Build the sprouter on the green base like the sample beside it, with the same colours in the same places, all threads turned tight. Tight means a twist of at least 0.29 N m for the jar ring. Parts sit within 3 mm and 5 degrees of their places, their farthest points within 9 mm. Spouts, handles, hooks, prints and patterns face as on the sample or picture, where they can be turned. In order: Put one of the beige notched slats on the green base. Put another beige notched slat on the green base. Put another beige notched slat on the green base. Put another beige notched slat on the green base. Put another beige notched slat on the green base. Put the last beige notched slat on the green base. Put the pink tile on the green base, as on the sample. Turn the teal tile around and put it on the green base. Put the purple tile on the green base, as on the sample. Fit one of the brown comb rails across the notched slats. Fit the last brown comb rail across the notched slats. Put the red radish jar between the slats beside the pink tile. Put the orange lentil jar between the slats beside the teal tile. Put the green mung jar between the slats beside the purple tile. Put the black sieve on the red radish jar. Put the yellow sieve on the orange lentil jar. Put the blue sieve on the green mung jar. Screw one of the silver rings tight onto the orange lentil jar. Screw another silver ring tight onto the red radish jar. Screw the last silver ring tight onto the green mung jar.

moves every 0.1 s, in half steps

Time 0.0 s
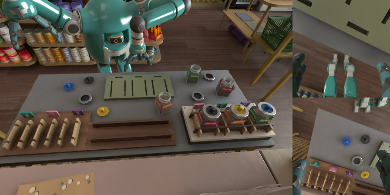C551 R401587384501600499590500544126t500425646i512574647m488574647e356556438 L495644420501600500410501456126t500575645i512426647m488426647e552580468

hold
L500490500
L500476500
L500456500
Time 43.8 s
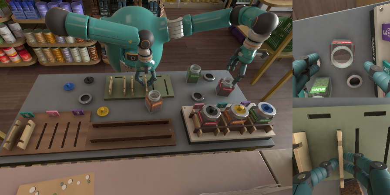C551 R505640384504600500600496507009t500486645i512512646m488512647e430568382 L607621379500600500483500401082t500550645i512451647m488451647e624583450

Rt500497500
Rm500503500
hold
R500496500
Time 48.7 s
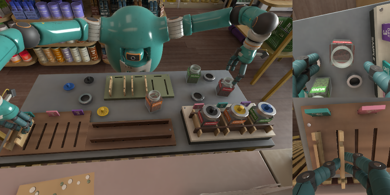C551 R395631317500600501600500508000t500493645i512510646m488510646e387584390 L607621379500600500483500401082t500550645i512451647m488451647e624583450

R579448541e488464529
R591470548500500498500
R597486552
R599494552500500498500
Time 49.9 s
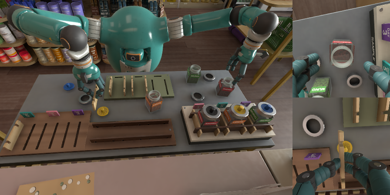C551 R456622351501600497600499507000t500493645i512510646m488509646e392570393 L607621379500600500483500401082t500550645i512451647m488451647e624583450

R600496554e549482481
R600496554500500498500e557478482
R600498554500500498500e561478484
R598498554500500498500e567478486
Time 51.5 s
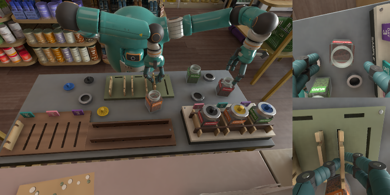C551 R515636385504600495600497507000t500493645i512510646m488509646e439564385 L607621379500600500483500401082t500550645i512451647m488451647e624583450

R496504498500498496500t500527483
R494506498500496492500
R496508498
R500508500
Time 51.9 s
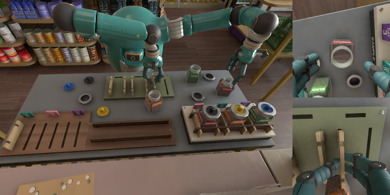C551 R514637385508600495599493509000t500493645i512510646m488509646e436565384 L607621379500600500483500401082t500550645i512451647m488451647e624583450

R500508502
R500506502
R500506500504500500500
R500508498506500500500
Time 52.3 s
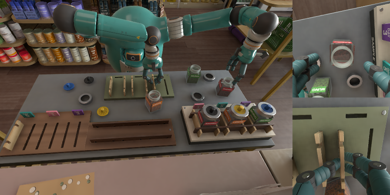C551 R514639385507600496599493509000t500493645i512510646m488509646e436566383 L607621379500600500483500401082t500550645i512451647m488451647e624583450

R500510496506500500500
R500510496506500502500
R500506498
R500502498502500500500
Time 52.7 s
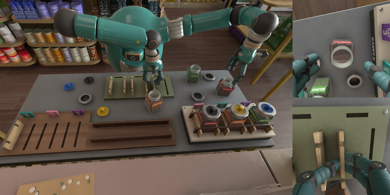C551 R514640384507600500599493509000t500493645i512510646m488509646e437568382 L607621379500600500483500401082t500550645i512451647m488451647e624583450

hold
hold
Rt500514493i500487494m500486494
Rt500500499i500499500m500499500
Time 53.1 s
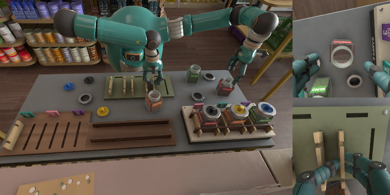C551 R514640384507600500599493509001t500492645i512510646m488509646e436568382 L607621379500600500483500401082t500550645i512451647m488451647e624583450

Rt500499500i500501500m500501500
Rt500498500i500503500m500503500
R500502500t500498500i500504500m500504500
hold
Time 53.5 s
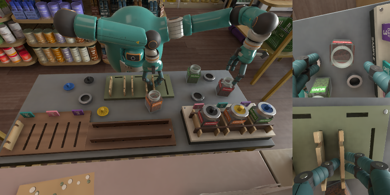C551 R514641384507600500599493508007t500489645i512513646m488513647e436568382 L607621379500600500483500401082t500550645i512451647m488451647e624583450

hold
Rt500497500i500499500
R500486500i500499500
R498460498t500497500i500499500
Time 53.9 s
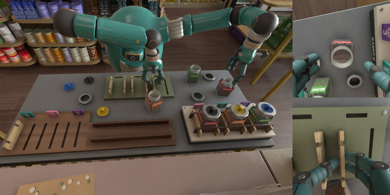C551 R514638384507600500599493508011t500486645i512513646m488514647e436568382 L607621379500600500483500401082t500550645i512451647m488451647e624583450

R479444489i500501500
R448442475e447478513
R421456459500500502500e425486513
R407478452e416504507
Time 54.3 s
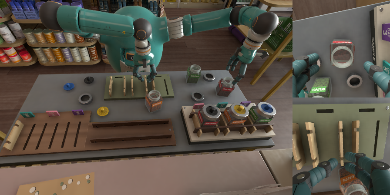C551 R502628378507600500599493509012t500485645i512514646m488514647e426564385 L607621379500600500483500401082t500550645i512451647m488451647e624583450

R401496448500500502500e414514507
R401502448e417516511
R401504450500500502500e421518515
R401504450500500504500e425518519
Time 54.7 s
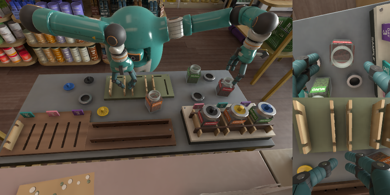C551 R480628367506600501599494509012t500485645i512514646m488514647e407568387 L607621379500600500483500401082t500550645i512451647m488451647e624583450

R401502450e433518520
R401502448e439518522
R401504448498502502500
R401504450498502504500
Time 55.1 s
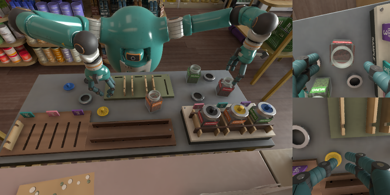C551 R458628355505600501600495508012t500485645i512514646m488514647e392572392 L607621379500600500483500401082t500550645i512451647m488451647e624583450

R401500450
R403502450e463514520
R403504450500500504500e471510518
R401504450e475512516
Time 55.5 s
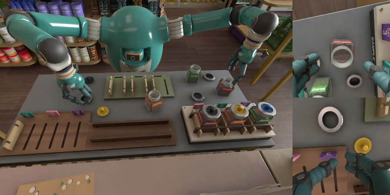C551 R437629344503600501600497508012t500485645i512514646m488514647e384576396 L607621379500600500483500401082t500550645i512451647m488451647e624583450

R401504450e479514511
R401502450498500502500
R401500450498500504500
R401504450
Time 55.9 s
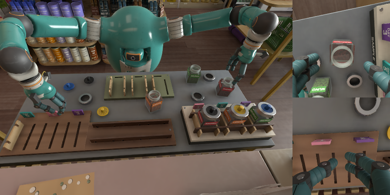C551 R416629333503600501600497508012t500485645i512514646m488514647e380579398 L607621379500600500483500401082t500550645i512451647m488451647e624583450

R401504450500500504500
R403502452e509510487
R403502452498500504500e517506483
R401504450
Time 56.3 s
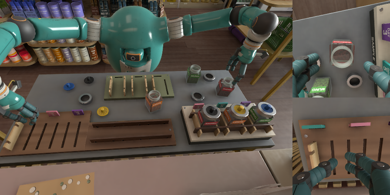C551 R394630321502600501600498508012t500485645i512514646m488514647e382582395 L607621379500600500483500401082t500550645i512451647m488451647e624583450

R409516456498500504500
R426534465
R450542475
R479542487
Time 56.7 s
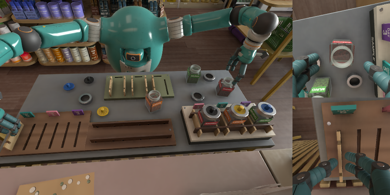C551 R381637314501600501600499508012t500485645i512514646m488514647e388588388 L607621379500600500483500401082t500550645i512451647m488451647e624583450

R496532496
hold
hold
R502500500
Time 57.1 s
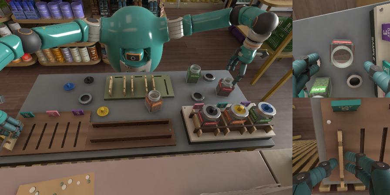C551 R381640314501600501600499508012t500485645i512514646m488514647e387590388 L607621379500600500483500401082t500550645i512451647m488451647e624583450

hold
hold
Rt500504500i500496500m500495500
hold
Rt500504500i500496500m500495500
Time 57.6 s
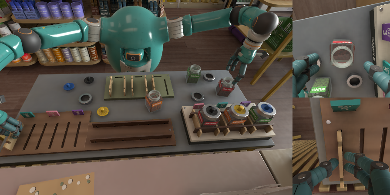C551 R381640314501600501600499508007t500487645i512512646m488511647e386590388 L607621379500600500483500401082t500550645i512451647m488451647e624583450

Rt500504500i500495500m500494499
Rt500499500m500494499
Rt500499500i500498500m500499500
Rt500512494i500493496m500491496
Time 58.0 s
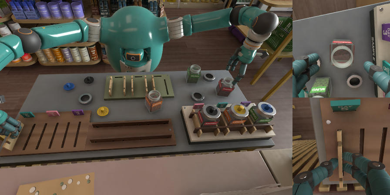C551 R381640314501600501600499508005t500487646i512509647m488508647e386590388 L607621379500600500483500401082t500550645i512451647m488451647e624583450

Rt500525487i500485492m500484492
Rt500532480i500478488m500477487
Rt500529482m500476487
R500488500m500476486
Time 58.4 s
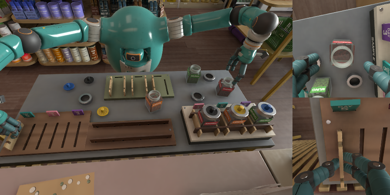C551 R381640314501600501600499508000t500491644i512508646m488508647e386590388 L607621379500600500483500401082t500550645i512451647m488451647e624583450

R502466502
R519448509
R549440521e491460521
R574448532e482458531
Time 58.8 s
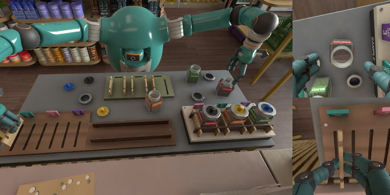C551 R386630316500600501600500508000t500491644i512508646m488508646e386584390 L607621379500600500483500401082t500550645i512451647m488451647e624583450

R589466539500502498500e476468536
R595482542
R599486544500500496500
R601488544
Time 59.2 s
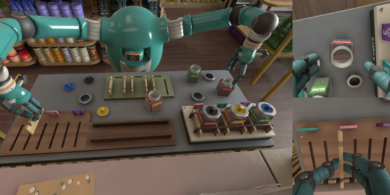C551 R406625326501600500600499507000t500491644i512508646m488508646e382579396 L607621379500600500483500401082t500550645i512451647m488451647e624583450

R599490544500500496500
R599490544e508482502
R599490544e514480499
R601490544500500498500e518482495
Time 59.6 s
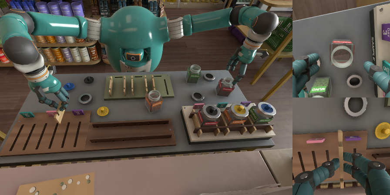C551 R427622336501600499600499507000t500491644i512508646m488508646e383575397 L607621379500600500483500401082t500550645i512451647m488451647e624583450

R599490544500500496500e521484491
R597488544e527482488
R597490546e533482486
R599490544500500498500e539480484
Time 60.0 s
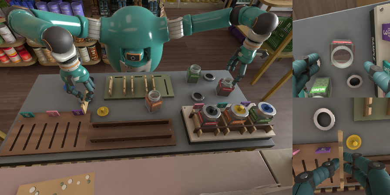C551 R448620346502600498600498507000t500491644i512508646m488508646e389571394 L607621379500600500483500401082t500550645i512451647m488451647e624583450

R599490544e543480483
R599488546500498496500e547480483
R599490544e553480483
R599488544500500498500
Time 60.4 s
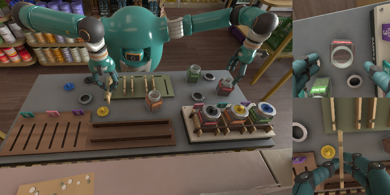C551 R469618356504600497600496508000t500491644i512508646m488508646e400567390 L607621379500600500483500401082t500550645i512451647m488451647e624583450

R597490544
R599490546498500498500
R597490546e572476494
R597490544500500498500e574478497
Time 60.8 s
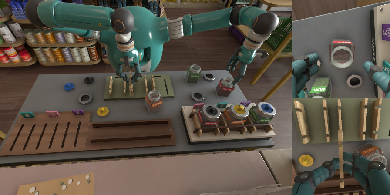C551 R491616366504600496600497507000t500491644i512508646m488508646e416562387 L607621379500600500483500401082t500550645i512451647m488451647e624583450

R599492544500500496500e580482499
R597498546e582486501
R597502546e584492503
R595514544e584498505
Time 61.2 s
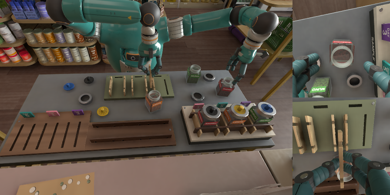C551 R512615376505600496600495507000t500491644i512508646m488508646e435559388 L607621379500600500483500401082t500550645i512451647m488451647e624583450

R593530542498500498500e583504507
R582548537e576514503
R564570530e560522498
R539576520
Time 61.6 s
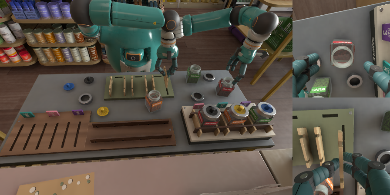C551 R529626385505600494600495507000t500491644i512508646m488508646e452562389 L607621379500600500483500401082t500550645i512451647m488451647e624583450

R519566509
R504546502
R500518500
hold
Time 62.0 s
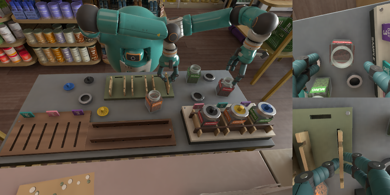C551 R532636386506600494600495507000t500491644i512508646m488508646e455566387 L607621379500600500483500401082t500550645i512451647m488451647e624583450

hold
R500504500500498502500
R502508500500496504500
R502508500
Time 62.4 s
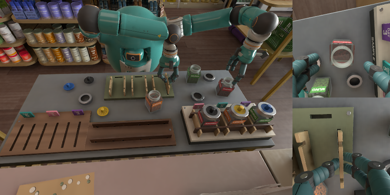C551 R532637386504600495600496509000t500491644i512508646m488508646e455567387 L607621379500600500483500401082t500550645i512451647m488451647e624583450

R500508500
R498506502
R500504504
R500506502502500500500
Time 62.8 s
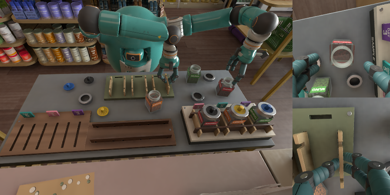C551 R532638386504600495600496509000t500491644i512508646m488508646e456567386 L607621379500600500483500401082t500550645i512451647m488451647e624583450

R500508498504500500500
R500510496506500502500
R500510496506500502500
R502508496504500500500
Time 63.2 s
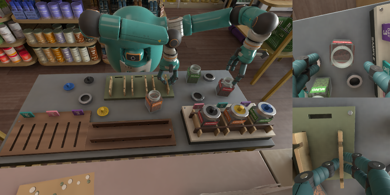C551 R532640386504600499600497509000t500491644i512508646m488508646e456569385 L607621379500600500483500401082t500550645i512451647m488451647e624583450

R500502498502500500500
R500500500
hold
Rt500521488i500483492m500481490
Rt500508497i500494498m500493497
Rt500499500i500501500m500501500
Rt500498500i500502500m500502500
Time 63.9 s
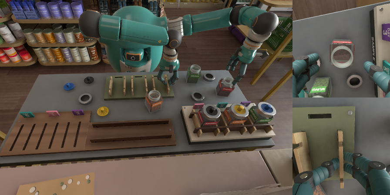C551 R532640386504600499600496509003t500489645i512510646m488509647e456570385 L607621379500600500483500401082t500550645i512451647m488451647e624583450

Rt500497500i500503500m500503500
Rt500497500i500504500m500503500
Rt500497500m500503500
Rm500504500
